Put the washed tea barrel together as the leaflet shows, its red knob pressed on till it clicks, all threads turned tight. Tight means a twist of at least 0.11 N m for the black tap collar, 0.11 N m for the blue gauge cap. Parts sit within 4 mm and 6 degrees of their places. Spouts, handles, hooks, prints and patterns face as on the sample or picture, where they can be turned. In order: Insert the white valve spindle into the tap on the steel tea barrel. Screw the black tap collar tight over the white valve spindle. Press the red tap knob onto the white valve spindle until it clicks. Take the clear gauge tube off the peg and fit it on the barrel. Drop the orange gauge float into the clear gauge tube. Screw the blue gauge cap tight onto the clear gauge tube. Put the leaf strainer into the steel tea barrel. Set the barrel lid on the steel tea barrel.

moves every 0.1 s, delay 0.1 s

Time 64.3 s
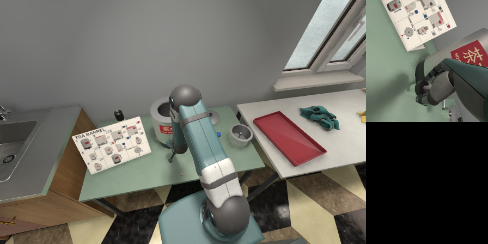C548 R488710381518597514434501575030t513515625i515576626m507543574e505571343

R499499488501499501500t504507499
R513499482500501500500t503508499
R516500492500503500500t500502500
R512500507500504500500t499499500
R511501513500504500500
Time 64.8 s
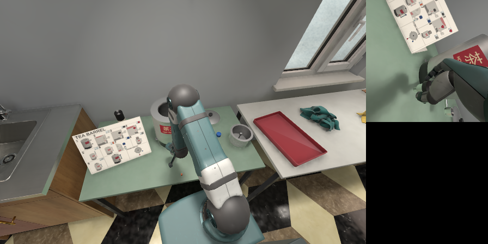C548 R488710375517597515433500574024t517520624i515576626m507543574e504570342

R514500512500504500500t499498500
R519500508500505500500i499497499
R518501506500505500500t500498500i500497499
R507500508t500498500
R495500511500499500500
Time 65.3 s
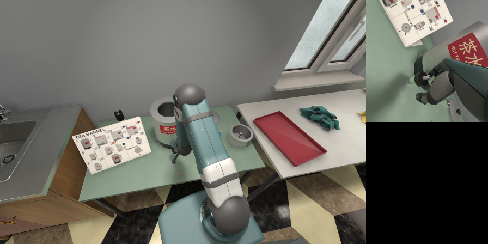C548 R495710379518597514439500579026t515518624i515577625m507543574e509570344

R488500504500497500500i500501500
R486500494500496500500
R490499492500497500500
R494499494500498500500
R497500498
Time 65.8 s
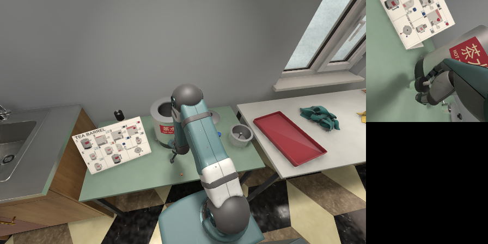C548 R491710380517597515436500577028t515517624i515576625m507543574e507571344

hold
Rt500505500i500496500
hold
Ri500496500
Rt500504500i500496500
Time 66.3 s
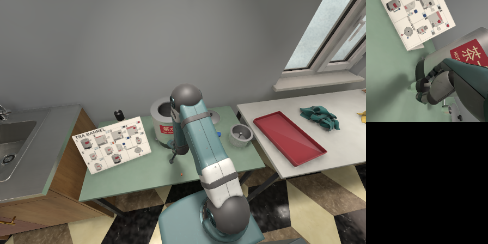C548 R490710379517597515435500576023t515520624i515574625m507543574e506571343

Rt500499500i500496500
Rt499500500i500501500
Rt500510498i501491498m500500499
Rt502522495i503480495m500500497
Rt503529491i504473491
Rt503527492m500500497
Rt503528491i503474491m500500497
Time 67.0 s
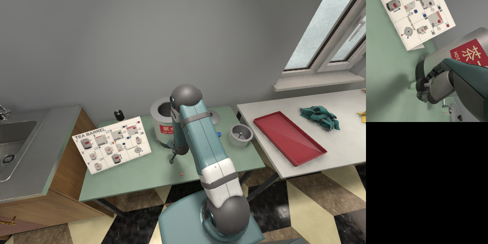C548 R490710379517597515435500576018t515523624i516570625m507543571e506571343

R500500500498504503500t502521495i502480495m500500497
R500500501496509505500t502513497i501488497m500500497
R501499501495511507500t503514497i501487497m500500497
R502500501495512507500t504517496i501484496m500500497
R502500501496512507500t505521495i502481495m500500497
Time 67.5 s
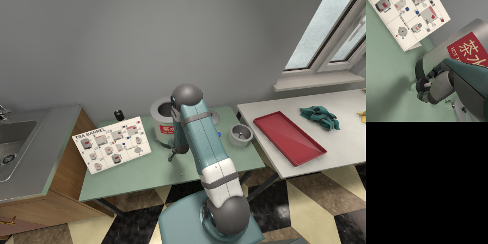C548 R490710379511599507446500584019t513522624i516570625m507543566e507570343

R502500501496512507500t506523494i502479494
R502500501496512507500t507526493i503476493m500501498
R503500501497512507500t508529491i503474491
R503500501497512507500m500501499
R503500501497511507500t509529491m500501499
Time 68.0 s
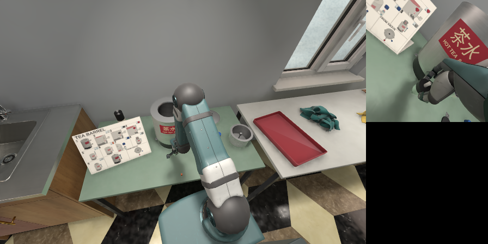C548 R490710379499600500465500594019t511523624i516570625m507544563e508570344

R502500501499507504500t510529491
R502500500500503502500
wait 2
Rt506515497i501487497
Rt500499500i500499500
Rt500498500i500502500
Rt500496500i500504500
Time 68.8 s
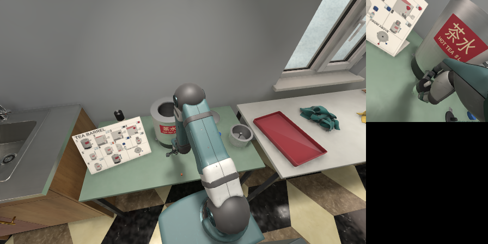C548 R490710379493600498472500596020t511522624i516571625m507545562e509571344

Rt502492500i500508500m500499503
Rt504493500i500508500m500499506
Rt503496500i499504500m500500507
Rt502499500m500500506
R500500500501497498500t501501500m500500506
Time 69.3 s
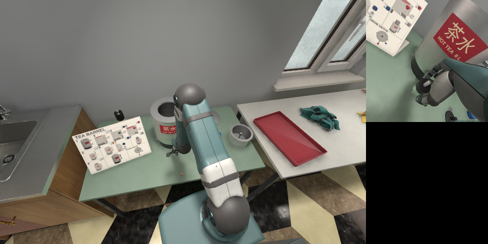C548 R490710379493600498473500596032t514514624i516579625m507544568e509571344

R499500500503491494500
R498500500504487492500
R498499499504486491500t501500500
R498499499505485491500
R498500499505485490500
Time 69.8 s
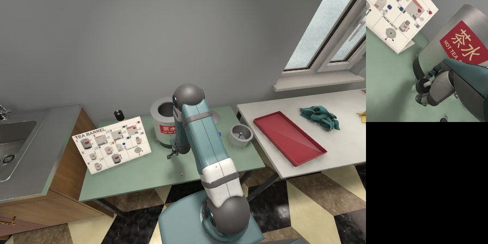C548 R490710380503600503457499590031t514515624i515579625m507544574e508570344

R498501499505485491500
R498500499505486491500
R499500498503490494500
R500500499501496497500
hold
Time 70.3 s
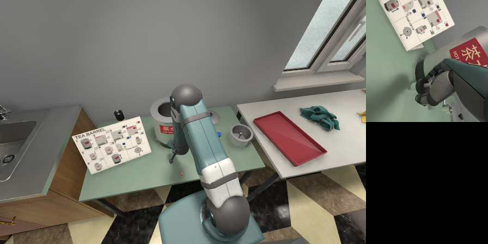C548 R490710379517598514436500577031t515515624i515579625m507544574e506570343

R500500500500500500500m499499501
Rt500505500i500495500
Rm500500501
Ri500495500
Rt500504500i500495500
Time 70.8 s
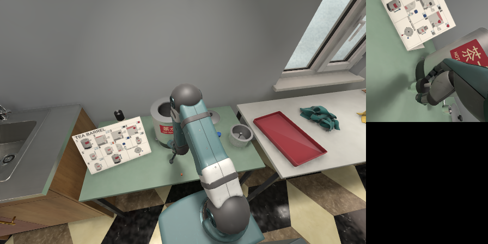C548 R490710379517597514435500576026t515518624i515576625m506543574e506570343

Ri500495500
Rt500503500i500495500
Rt500503500
Rt501514497i502486496m500500498
Rt502524493i504476492m500500497
Rt502524493i504476492
R500500500t501519495i503481494m500500497
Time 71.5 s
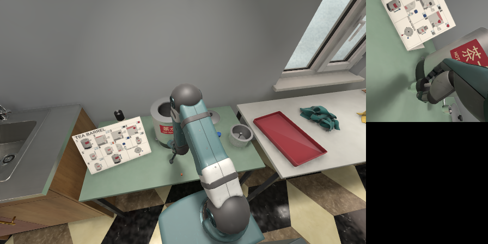C548 R490710379517597514435500576019t516523624i515570625m507544572e506570343

Rt501522494i503478493m500500497
R500500500499502501500t501524493i503475492m500500497
R500500501497507504500t501526492i503474491m500500497
R500500501496510506500m500500497
R501500501496511507500t502523494i503477493m500500497
R501500501496511507500t503519495i503481495m500500497
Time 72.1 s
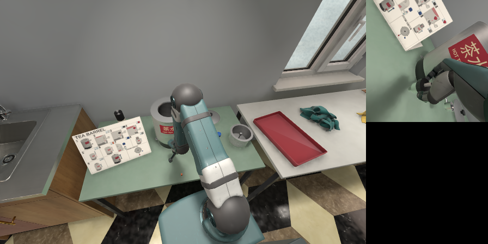C548 R490710379514598510441500581019t515523624i515570625m507544568e507570343

R502499501496512507500t505522494i503479494m500500497
R502500501496512507500t506525492i502476492m500501498
R502500501496512507500t507526492i502475491m500501498
R503500501497512507500t509526492
R504500501498512507500t511526492
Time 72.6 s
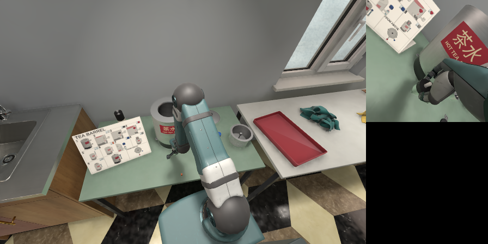C548 R489710379501600500461500592019t509523623i515569625m507545563e508570344

R504500501498510506500t513527492i503476492
hold
Rt516527492
hold
hold
Rt518527492
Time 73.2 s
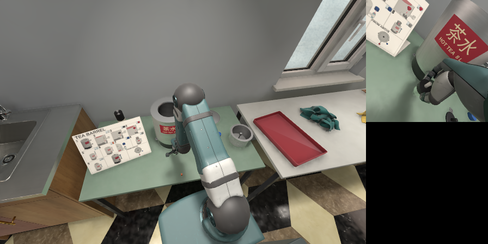C548 R489710379493600498472500596018t507523623i516569625m507545563e508571344

Rt514521495i502482495
Rt505507499i500494499
Rt500499500i500501500
Rt500497500i500503500
R504500501t500495500i499505500
Rt505489500i499511500m500499505
Rt507491501i499512500m500499506
Rt507495501i500506500m500501507
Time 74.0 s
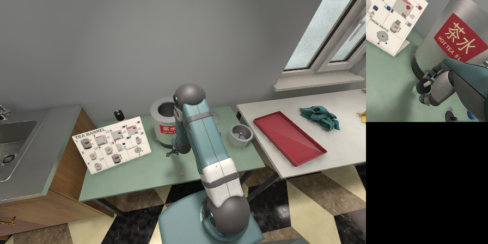C548 R490710379493600498473500596027t507518623i516575625m507544563e509570344

Ri500501500m500500506
Rt502501500i500498500m500500505
Rm500499504
Rt501500500
hold
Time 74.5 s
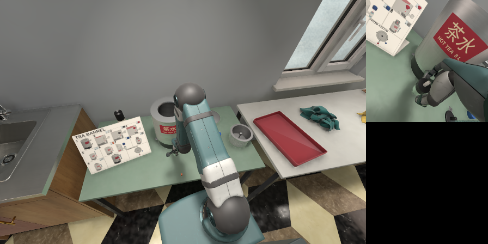C548 R490710380493600498473500596034t514513624i515581625m507544573e509570344

hold
R500489500
R502480500
R512484497502499498500
R525495494503498495500
R535508492503497493500
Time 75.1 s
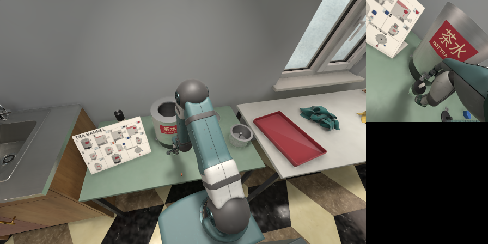C548 R492705379494600499472499596034t515513624i515581625m507544574e511565342

R542518491503497492500
R545522490504498491500
R546522490504498490500
R546522490503498490500
R546522490503499490500
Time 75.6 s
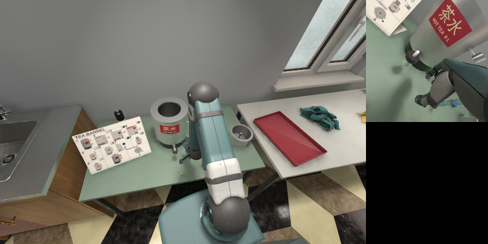C548 R514713375509599506468497595034t515513624i515581625m507544574e522573349

R547523490503500490500
R546523491502500490500
R540521492501500491500
R532519493501500492500
R519514496
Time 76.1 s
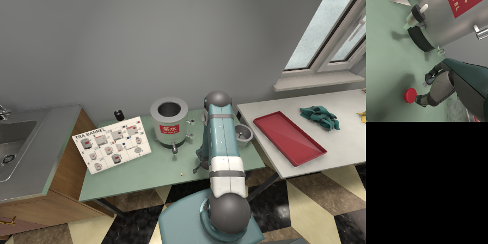C548 R536724370525596510467499594034t515513624i515581625m507544574e537587356

R509509499500500498500
R503504500
R501502499
hold
hold
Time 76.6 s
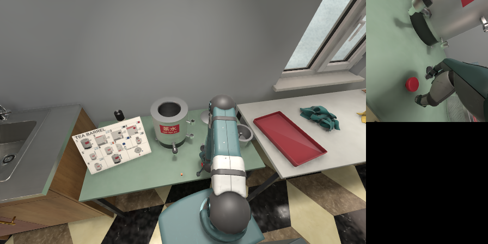C548 R543729369531595511466500594034t515513624i515581625m507544574e541592358

hold
R496505499500499500500
R493510498500498500500
R494512498501498500500
R495512498
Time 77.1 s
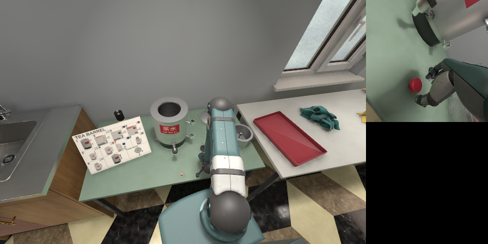C548 R541732369531595511465500594034t515513624i515581625m507544574e540595358

R497512498500499500500
R499510499
R499506500
hold
R500500500
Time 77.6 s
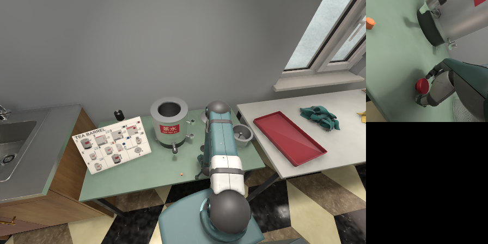C548 R540737368531594512464500593034t515513624i515581625m507544574e539601359

Rt501505500i500495500
hold
Ri500495500
Rt500504500i500496500
Ri500496500
Rt500503500i500496500
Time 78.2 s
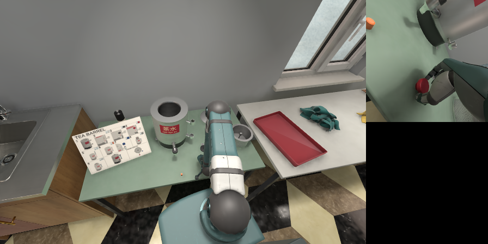C548 R540737368531594512464500593027t515518624i515575625m507544574e539601360

Rt500504500i500496500
Ri500496500
Rt500499500i500501500
Rt500505499i500495499m500500499
Rt501512498i502488498m500500497
Rt501517496i502484496
Rt501516497m500500497
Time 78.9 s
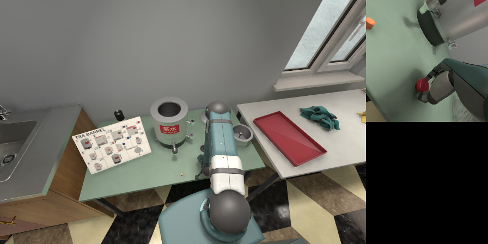C548 R540737368531594512464500593020t515521624i516570625m507544572e539601360

Rt501517496i502484496m500500497
Rm500500497
Rm500500497
Rm500500497
R500498500
R498490500m500500497
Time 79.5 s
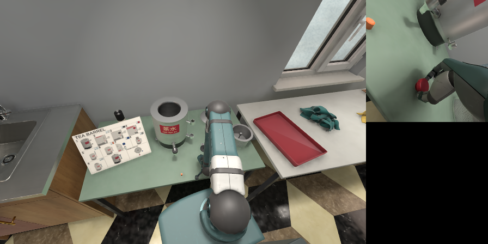C548 R540737368531594512464500593019t515522624i516570625m507544567e539601360

R495480501500498500500
R484473503500495500500
R473469506500492500500i501484496m500501498
R464468508500489500500
R460469509500488500500
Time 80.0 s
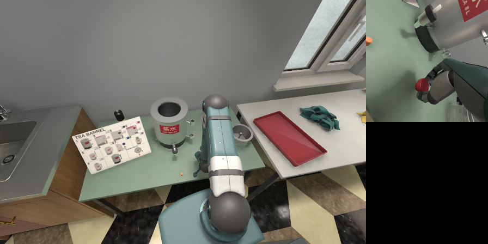C548 R534726369530594514457500590020t515522624i516570625m507544564e533589357

R459469509500488500500
R458469509500489500500
R458469509499489501500
R458469509500490500500
R458469509500490500500
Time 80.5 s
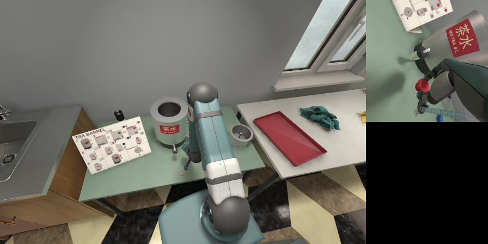C548 R515711374527594520441500580020t515522624i515570625m507545563e518570347

R458470508500490500500
R461475508500492501500
R467482506500493501500
R479493504
R491502502500498500500
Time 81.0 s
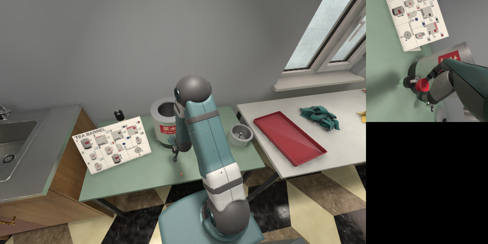C548 R494696379523594524428500569020t515522624i515570625m507545563e510557335

R497505500
hold
hold
hold
hold
R500503500499501501500
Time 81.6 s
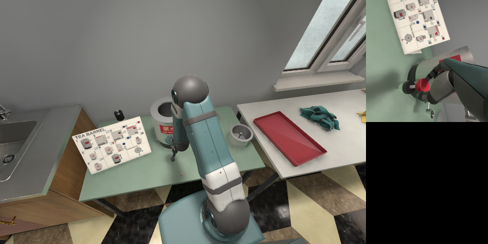C548 R490696379522594524426500567020t515522624i515570625m507545563e509558335

R500507500499502502500
R500508500499502501500
R500508500
R500508500
R500507500
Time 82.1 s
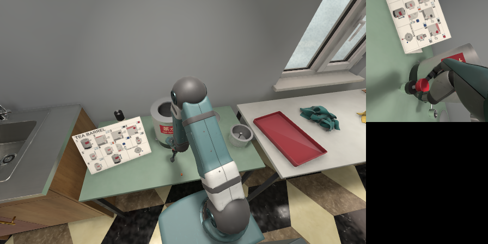C548 R490699379521595523427500569020t515522624i515570625m507545563e508561337

R500504500
hold
hold
Rt502521495i503480494
Rt503533489i505468488m500500501
R500503500t505540484i507462483
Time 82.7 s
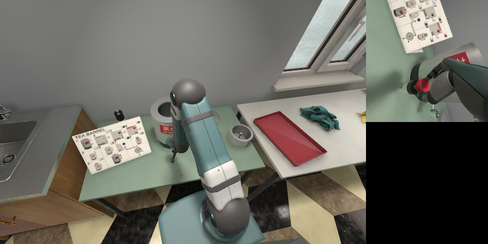C548 R489701379521595523427500569020t515522624i515570625m507545563e507563338

R500506500i505461482
R500509499t507540484m500500499
R500510499t509540484
R501512500t508540483
R501513500
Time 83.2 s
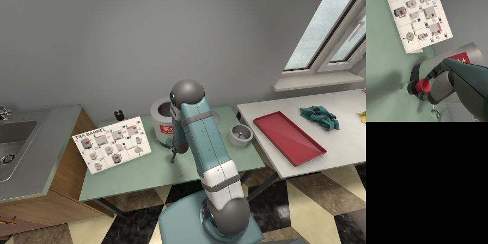C548 R489702380521595523427499568019t511523624i515569625m507545563e507564339

hold
hold
R501509500
R501505500
R500503500
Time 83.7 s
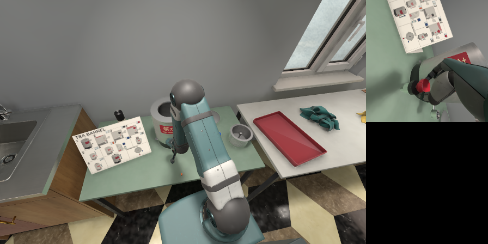C548 R489702380521595524427499569019t510523623i515569625m507545563e507564340

R501501500
R501501500
R501501500
hold
hold
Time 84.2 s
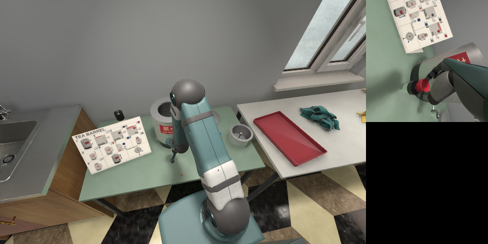C548 R489701379521595523427500569019t512523624i515569625m507545563e507563338

R501499500t505534488i505467487
R501497500t504527492i504474491m500501499
R501496500t503520496i502481495
R501496499t503515497i500486496
R500496500t502512498i500488498
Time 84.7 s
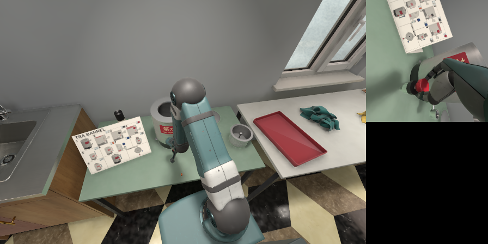C548 R489700379521595523427500569020t512522624i516569625m507545562e508562338

Rt502510498i501490498m500500501
Rt501509498i501492498
Rt500508498i501493498
Ri500494499
Rt499507499m500499501
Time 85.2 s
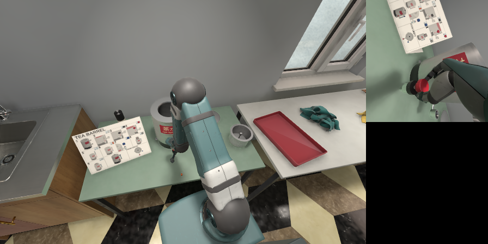C548 R489700379521595523427500569021t514521624i516570625m507546563e508562337

Rt499505499i500496499
Rt500502500i501498500m499500500
Rt500499500i500501500m500501499
Rt500497500i500503500
Rt500495500i500505500
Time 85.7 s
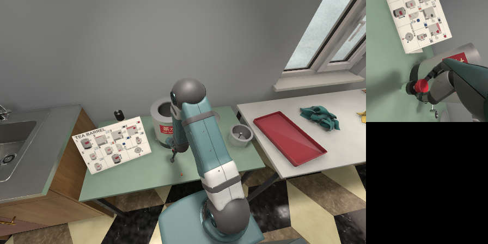C548 R489700379521595523427500569023t513520624i516571626m506545563e508562337

Rt501492500i500509500m500499505
hold
Rt502496500m500498508
Rt501499500m500499507
hold
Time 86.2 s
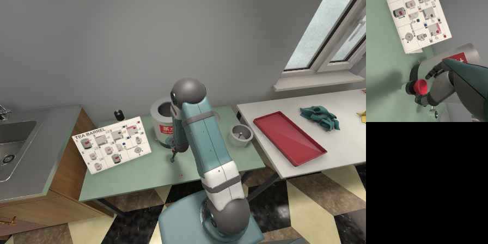C548 R489699379521595523427500569035t514512624i515580626m507544568e508561337

Rm500500503
Rm500500502
hold
hold
R504491501500503501500t500511500i499495500
R509483502499506503500
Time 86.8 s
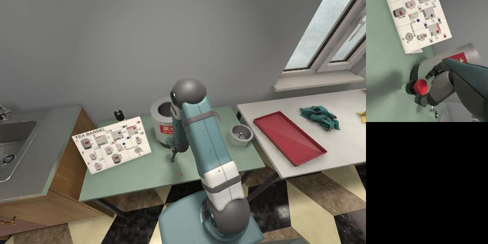C548 R490699379521595522427500569034t515512624i515580626m507543574e508561337

R516485504498510504500t500505500i500495500
R522491506497514506500t500504500i500494500
R525494507498516507500i501495499m500500499
R526496507498516507500i500496500m499500500
R526496508498516507500t500503499i500496499
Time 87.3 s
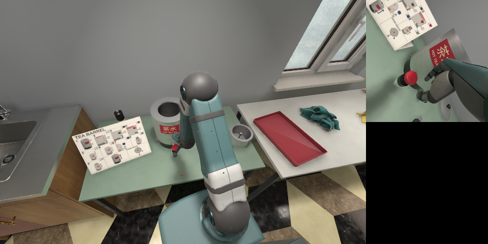C548 R499693381515598515445496584020t515522625i515571625m507543574e515556335

R526495508498516507500t500500499i500501500m500500501
R527495507498516507500i499500500
R527496507499516507500t500499500i500501500
R527496507499516507500
R527496506499516507500
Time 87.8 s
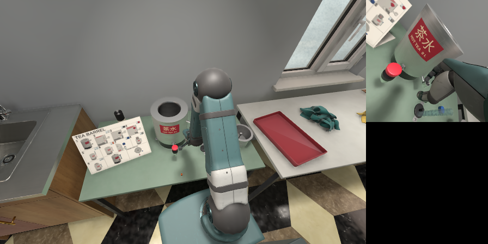C548 R512691385505600508473493596019t515523624i515571625m506543574e524554336

R527496506499516507500
R527496507499516507500
R527495507500516507500
R527495506500516507500
R527496506500516507500
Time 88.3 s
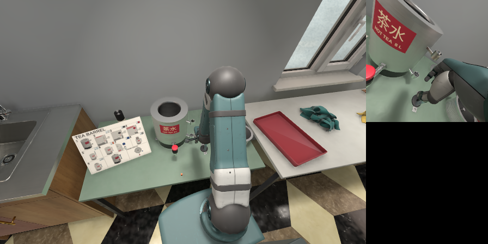C548 R525689389493600507504493600019t515523624i515571625m506543574e532553336

R528496506500516507500
R528496506500516508500
R528496506501516508500
R528496506501516507500
R528496506501516507500
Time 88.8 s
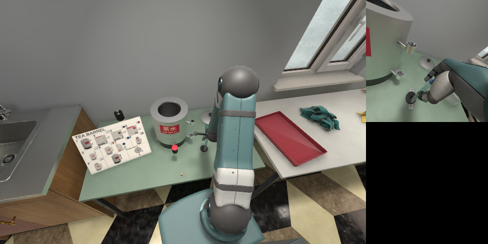C548 R539686392481598511534496594019t515523624i515571625m506543574e540552335

R527496505501515507500
R525496504501514507500
R518497503501510505500
R511499502501506502500
R506500501
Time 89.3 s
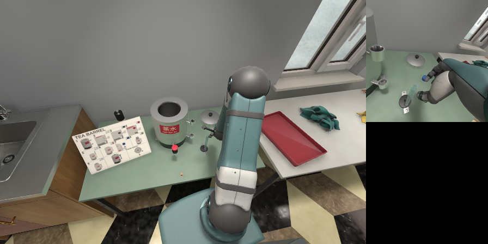C548 R550684395473595518555500583019t515523624i515571625m506543574e546552334

R503500501500501500500
R501500500
hold
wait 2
R494507503500498500500
R489514507500497500500
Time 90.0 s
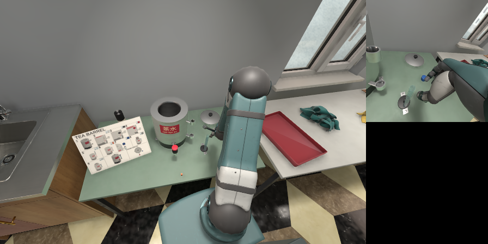C548 R551684395473594519556500583019t515523624i515571625m506543574e547552334

R487518508500497500500
R489518507500497500500
R494517504
R497513502
R499508500
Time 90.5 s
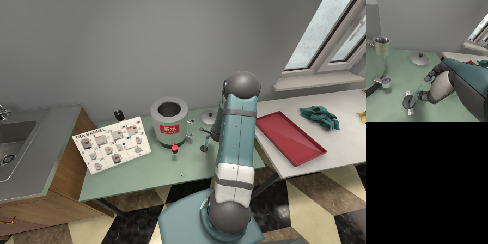C548 R546693399472595517552500585019t515523624i515571625m506543574e545559341

hold
hold
Rt500504500i500496500
hold
hold
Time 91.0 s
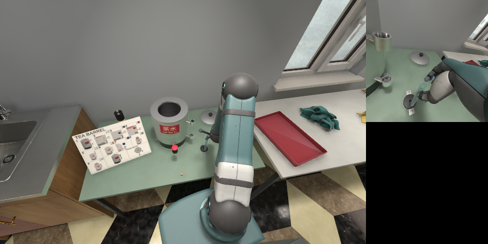C548 R546695399472594517552500585018t515524624i515571625m506543574e545561342

Rt500503500i500497500
Rt500503500i500497500
Ri500497500
Rt500503500i500496500
Rt500503500
Rt500503500i500496500
Rt500499500i499500500
Rt501506498i501494498m500500499
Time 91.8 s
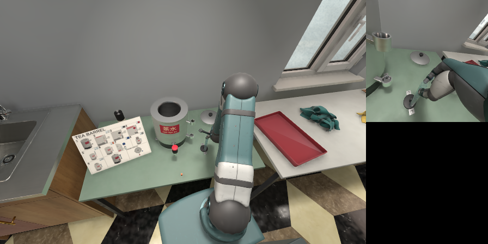C548 R546695399472594517552500585008t515530624i515563625m506543574e545561342

Rt501514496i502487496m500500497
Rt502519493i503482493
Rm500500497
Rt501518494i503482493m500500497
Rm500500497
